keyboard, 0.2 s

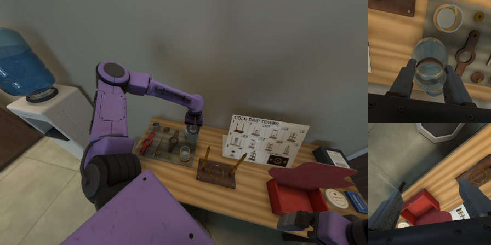R 274 378 -19, 0 100 0, -73 0 68, 94. L 54 573 453, 0 100 1, -98 0 22, 46. Base. Head 43 48. Camera 792, 0 74 67, 100 0 0

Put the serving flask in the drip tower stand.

L> d21 r37 s11 x7
